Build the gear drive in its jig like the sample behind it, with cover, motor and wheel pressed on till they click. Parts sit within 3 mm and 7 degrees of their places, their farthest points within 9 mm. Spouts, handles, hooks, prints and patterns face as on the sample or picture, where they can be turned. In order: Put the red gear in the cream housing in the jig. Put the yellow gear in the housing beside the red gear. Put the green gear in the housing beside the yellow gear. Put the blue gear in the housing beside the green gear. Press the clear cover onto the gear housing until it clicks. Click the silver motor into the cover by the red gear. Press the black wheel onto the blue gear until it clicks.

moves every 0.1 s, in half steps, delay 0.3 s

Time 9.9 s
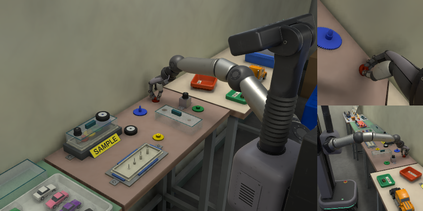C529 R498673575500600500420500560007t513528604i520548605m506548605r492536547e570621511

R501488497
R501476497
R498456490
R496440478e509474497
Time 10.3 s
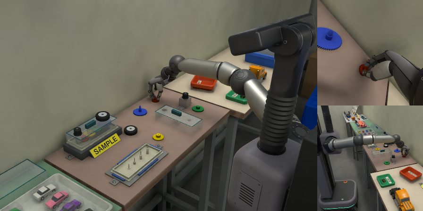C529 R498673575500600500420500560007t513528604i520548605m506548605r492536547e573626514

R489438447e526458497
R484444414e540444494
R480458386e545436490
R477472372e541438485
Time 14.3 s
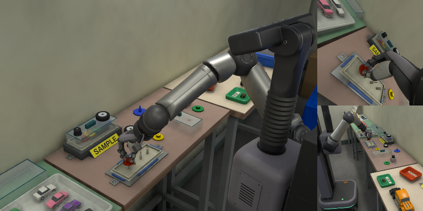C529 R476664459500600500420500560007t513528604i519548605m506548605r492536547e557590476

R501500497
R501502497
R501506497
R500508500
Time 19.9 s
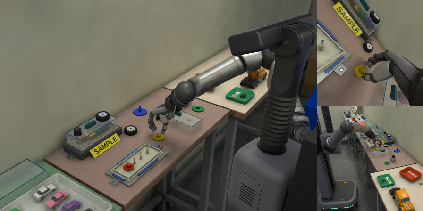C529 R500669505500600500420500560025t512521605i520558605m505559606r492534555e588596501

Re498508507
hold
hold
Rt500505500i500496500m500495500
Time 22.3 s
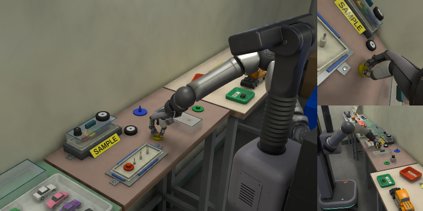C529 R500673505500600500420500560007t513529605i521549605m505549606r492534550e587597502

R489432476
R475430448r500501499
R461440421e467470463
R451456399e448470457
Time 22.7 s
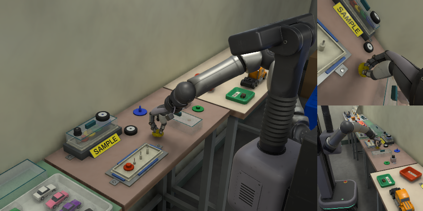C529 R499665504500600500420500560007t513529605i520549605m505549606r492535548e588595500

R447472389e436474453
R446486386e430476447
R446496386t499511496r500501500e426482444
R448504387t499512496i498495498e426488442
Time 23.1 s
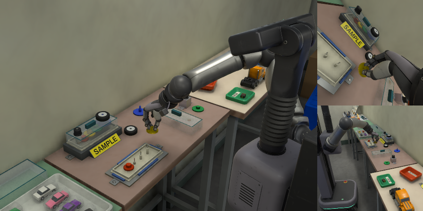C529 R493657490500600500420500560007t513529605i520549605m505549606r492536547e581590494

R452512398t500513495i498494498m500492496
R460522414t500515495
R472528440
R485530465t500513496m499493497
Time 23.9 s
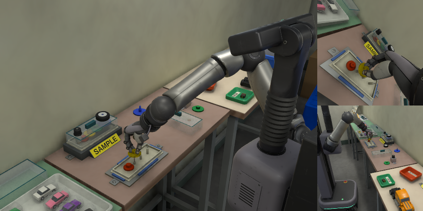C529 R481662464501600500420500560007t512530605i520549605m505549606r492537547e563588479

R500500500
Ri499495498
hold
R499502498
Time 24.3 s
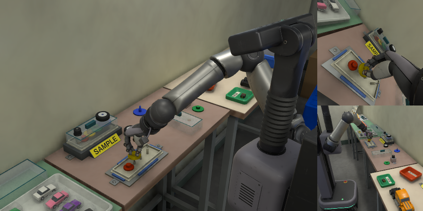C529 R481663464500600500420500560007t512529605i520549605m505549606r492537547e563588479

R499504496
R499506496
R499506498
R499506498
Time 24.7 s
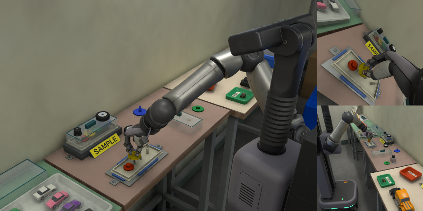C529 R481663464500600500420500560007t512529605i520549605m505549606r492537547e563588479

R500508500
R500510500
R500514500
R499514498
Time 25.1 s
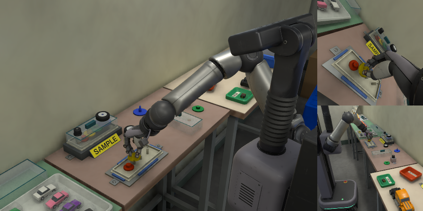C529 R480664464500600500420500560007t512529605i520549605m505549606r492537547e562588479

R499514498
R499514498
R500512500e496506506
hold
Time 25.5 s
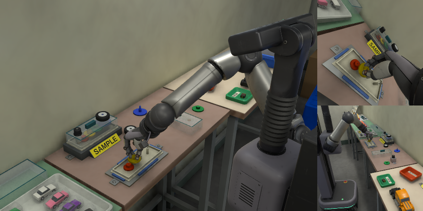C529 R480666464500600500420500560007t512529605i520549605m505549606r492537547e561588478

hold
hold
hold
Rt500506498i500498499m500497498
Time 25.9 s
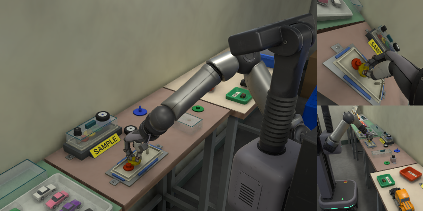C529 R480668464500600500420500560007t512529605i520549605m505549606r492537547e560589479

Rt500499500i500499500m500499500
Rt500498500i500502500m500502500
Rt500498500i500503500m500503500
Rt500497500i500504500m500504500
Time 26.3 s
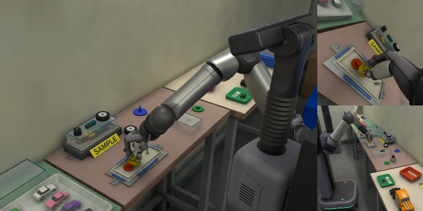C529 R480668464500600500420500560009t512528605i520549605m505550606r492537547e560589479

Rt500494500i500507500m500507500r500499502
Rt500495500i500505500m500505500r500499504
Rr500499504
Rr500499505
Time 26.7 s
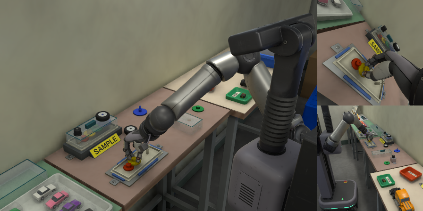C529 R480668464500600500420500560019t512523605i520555605m505555606r492536548e560589479

Rt501500499r500499504
R499498498r500499504
Rr500499502
hold
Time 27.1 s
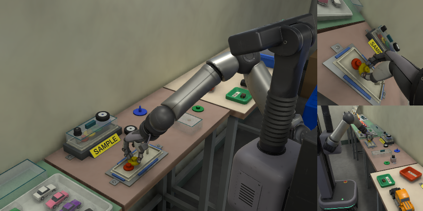C529 R480668464500600500420500560023t512522605i520557605m505557606r492535553e560589479

R500498500
hold
R500498500
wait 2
R500486500t500499500i500502500m501501499
R503472501
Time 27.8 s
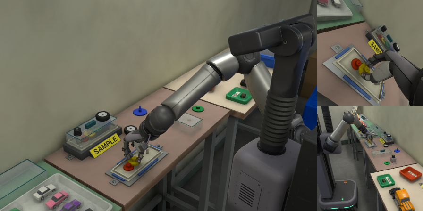C529 R480668464500600500420500560023t513522604i520557605m505557606r492534555e560589479

R513462519500510500500i500501500
R527460539500520500500m500501500
R546466568500528500500e552484521
R563474592500532500500e567486533
R574482609500532500500e576490540
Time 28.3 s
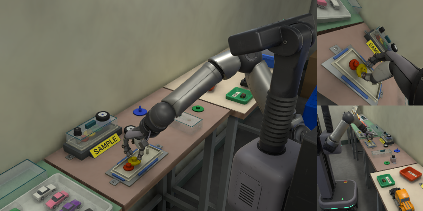C529 R481664466500600500421500562025t513521604i520558605m506558605r492534555e564587480

R578488614500532500500e578494540
R578492616500532500500e578498538
R578494616500532500500e576504534
R578494616502532499500e575508530
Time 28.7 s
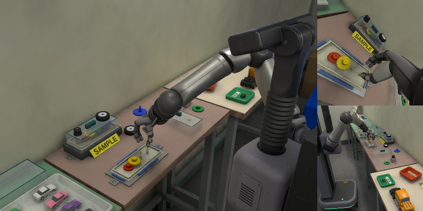C529 R492659483500600500435500576025t513521604i520558605m505558605r492534555e575586485

R578494616502532499500e572510529
R578494616502532499500e569512526
R578494616500532500500e566514525
R578494616500532500500e561518522
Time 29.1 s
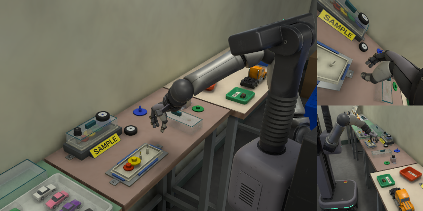C529 R505658502500600500449500586025t513521604i520558605m505558605r492534555e588587491

R578494616500534500500e557520522
R578494616501534497500e552522520
R578496616501534497500e547524519
R578498616501532497500
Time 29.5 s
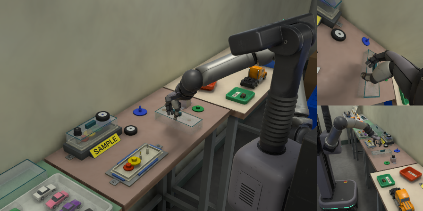C529 R516658519499600499463500593025t513521604i520558605m505558605r492534555e598589495

R578500616502532499500
R575508613502532499500
R570518604502532499500e518526521
R555536582502532499500
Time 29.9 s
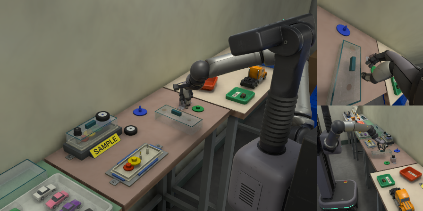C529 R531657541500600500483500599025t513521604i520558605m505558605r492534555e605593498

R539548556500532500500
R522550530500528500500
R509542512502522499500
hold
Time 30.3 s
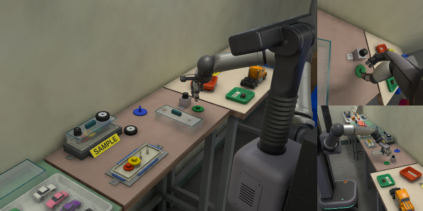C529 R540661555500600500499500600025t513521604i520558605m505558605r492534555e607597501

R499512498
R499502498500502500500
hold
hold
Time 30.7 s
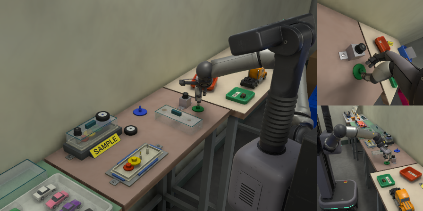C529 R541667557500600500511500599025t513521604i520558605m505558605r492534555e604598503

R499498498
hold
R499500498
R499506498
R499512498
R501518497
R499522498
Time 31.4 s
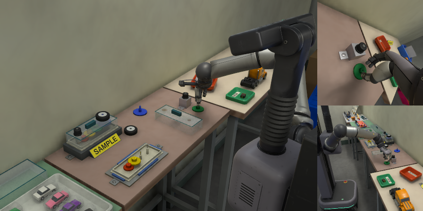C529 R542668557500600500511500599025t513521604i520558605m505558605r492534555e603598503

R499520498
R499516498
hold
hold
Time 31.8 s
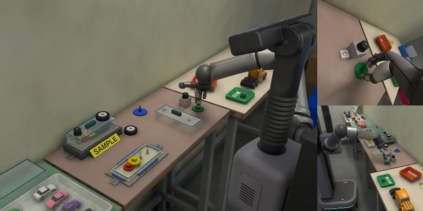C529 R542671557500600500511500599025t513521604i520558605m505558605r492534555e603598503

R499500498
Rt500503500i500497500m500497500
Ri500496500m500496500
Rt500503500i500496500m500496500
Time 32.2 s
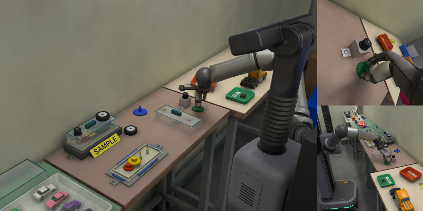C529 R542673557500600500511500599024t513521604i520557605m505558605r492534555e602599504

Rt500503500i500496500m500496500
Ri500496500m500496500
Rt500503500i500496500m500496500
Ri500495500m500496500
Rt500503500i500495500m500496500
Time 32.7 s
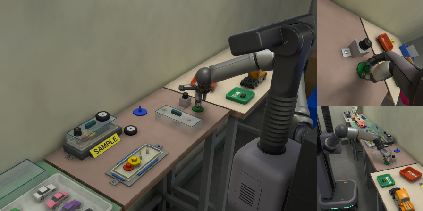C529 R542673557500600500511500599016t513525604i520553605m505553605r492534555e602599504

Rt500503500i500495500m500495500
Rt500499500i500499500m500499500
Rt500505499i499498499m500499499
Rt501511497i499496498m499497498r500500498
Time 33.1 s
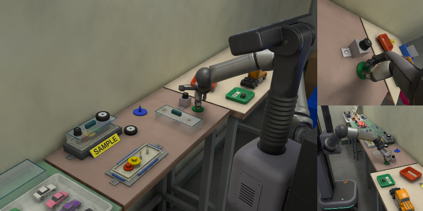C529 R542673557500600500511500599010t513526604i520548606m505549605r492534555e602599504

Rt501515495i499494497m499495497
Rr500500497
Rt501513496i498493498m500493497
Rr500500498
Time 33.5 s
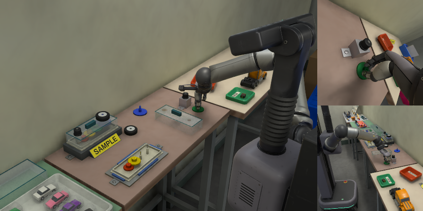C529 R542673557500600500511500599008t513527604i520547605m505549605r492534554e602599504

Rr500500498
Rr500500498
hold
Rr500500498
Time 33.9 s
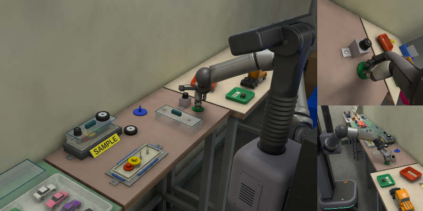C529 R542673557500600500511500599007t513528604i520547605m505548605r492534551e602599504

hold
hold
Rr500501499
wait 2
R499486496
R499472496r500501499
R498448494500490500500e522492490
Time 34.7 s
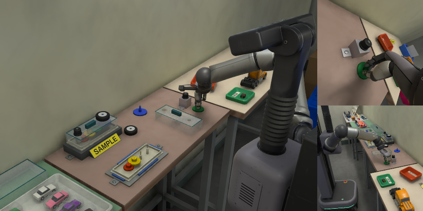C529 R542673557500600500511500599007t513528604i520547605m505548605r492535548e602599504

R493430488500480500500e531490487
R476422464500472500500e529484481
R458424437500468500500e516476475
R440440411500468500500e501472474
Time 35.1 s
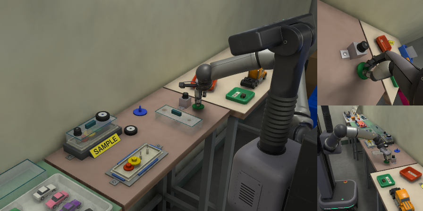C529 R541666557500600500507500600007t513528604i520547605m505548605r492536547e605597502

R432458395500468500500e489472476
R428476388500468500500e479474478
R426486384500468500500e472476480
R424494385500468500500e463478481
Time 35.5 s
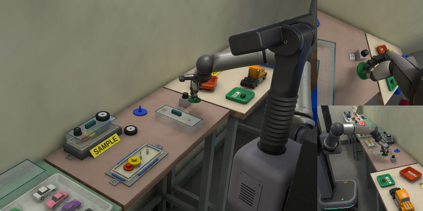C529 R533656545500600500489500599007t513528604i520547605m505548605r492536547e606593498

R424498385500468500500e457478481
R424500383500468500500e453480481
R424500383500468500500
R424498383498468501500t500512496
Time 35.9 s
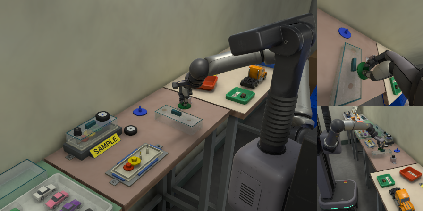C529 R521654527500600500472500596007t513528604i520547605m505548605r492536547e601589495

R425498382498468501500
R424498385498466501500e440488475
R424500385500466500500e436490476
R424500385500468500500e434494475
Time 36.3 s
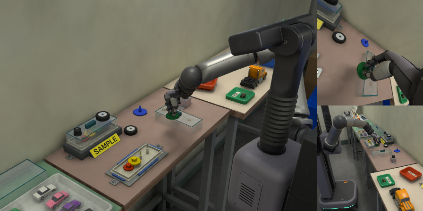C529 R509654508500600500455500589007t513528604i520547605m505548605r492536547e592586491

R424502385500468500500e430496470
R427504386498468501500e430500470
R429510392498466501500e432504469
R440516405498468501500e441508477
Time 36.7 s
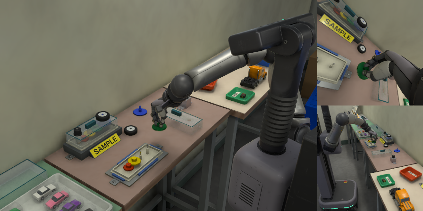C529 R497654489500600500440500580007t513528604i520547605m505548605r492536547e581584486

R451524424500468500500
R470528451500472500500
R485528476500478500500
R495520491
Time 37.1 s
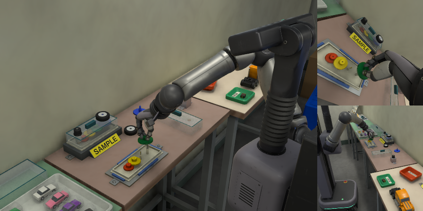C529 R487657473500600500426500567007t513528604i520547605m505548605r492536547e571585482

R499512498
hold
hold
hold
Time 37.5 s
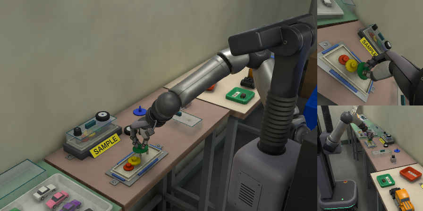C529 R485661471500600500420500560007t513528604i520547605m505548605r492536547e568587482

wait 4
R500500500
hold
hold
R500500500
R500502500
R500504500
R499506498
R499508498
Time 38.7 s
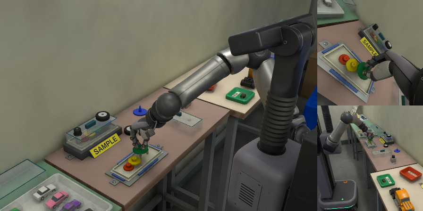C529 R485661471500600500420500560007t513528604i520547605m505548605r492536547e568587482

R499508498
R500510500
R500512500
R500514500
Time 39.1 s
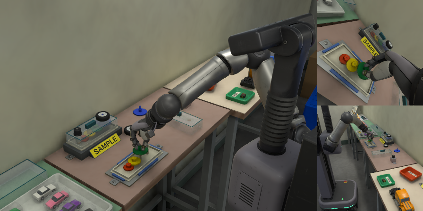C529 R485662471500600500420500560007t513528604i520547605m505548605r492536547e568587482

R500514500
R499514498
R499512498
R499510498
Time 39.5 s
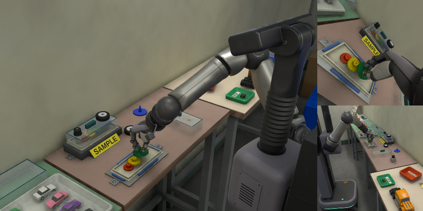C529 R485665471500600500420500560007t513528604i520547605m505548605r492536547e567587482

hold
hold
hold
R500500500
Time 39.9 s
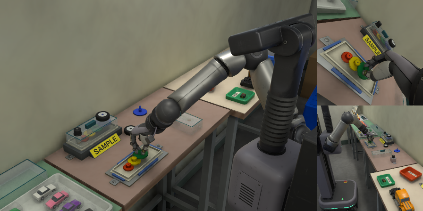C529 R485666471500600500420500560007t513528604i520547605m505548605r492536547e566587482

hold
Rt500506498i500497499m500497499
Rt499500500i500499500m500499500
R500498500t500499500i500502500m500502500
Rt500498500i500503500m500503500
Rt500497500i500504500m500504500
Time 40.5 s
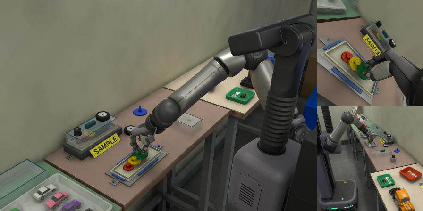C529 R485666471500600500420500560008t512527604i520547606m505549605r492536547e566587482

Rt500494500i500509500m500507500r500499502
Rt500496500i500507500m500505500r500499504
Rt500498500r500499504
Rr500499505
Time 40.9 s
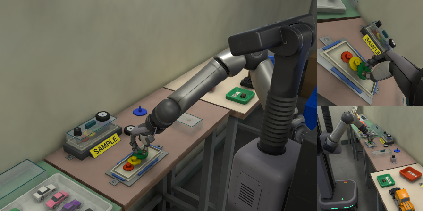C529 R485666471500600500420500560014t512525604i520550606m505552605r492536547e566587482

Rr500499504
Rr500499504
Rr500500502
R499498498
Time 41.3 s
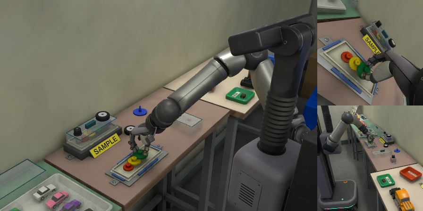C529 R485666471500600500420500560022t512522604i520557606m505556605r492534553e566587482

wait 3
R500486500m500501500
R501474502e512500510
R499462522
R498462547
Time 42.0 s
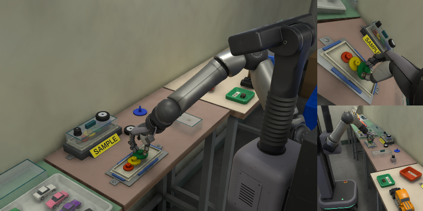C529 R485666471500600500420500560022t512522604i520557606m505556605r492534555e566587482

R496470584
R496480612
R496488629
R497494637e528538560
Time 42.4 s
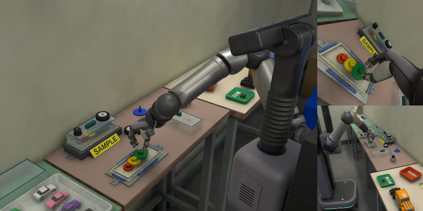C529 R484660477500600500420500560023t512522604i520557606m505557605r492534555e570588486

R495496640
R495498640
R495500640
R495500640
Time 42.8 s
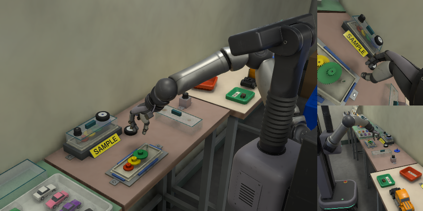C529 R484658496500600500420501560023t512522604i520557606m505557605r492534555e574593495

R495500640e501554544
R497502639
R496504635
R496508629
